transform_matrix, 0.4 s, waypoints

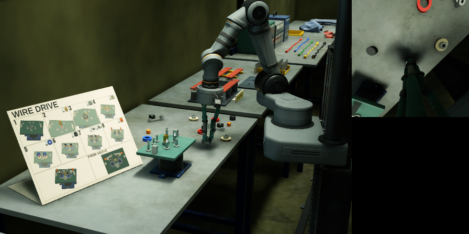R 375 -43 49, 4 -1 -100, -37 -93 -1, 19. Base. Camera 180 1736 699, 17 -94 -31, -98 -18 1
matrix: 0.926 -0.375 0.038 0.375 -0.375 -0.927 -0.008 -0.043 0.038 -0.007 -0.999 0.049; gripper: 0.019
base: 0.000 0.000 0.000

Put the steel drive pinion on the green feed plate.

matrix: 0.751 -0.596 0.283 0.413 -0.634 -0.771 0.057 0.081 0.184 -0.222 -0.957 0.148; gripper: 0.010
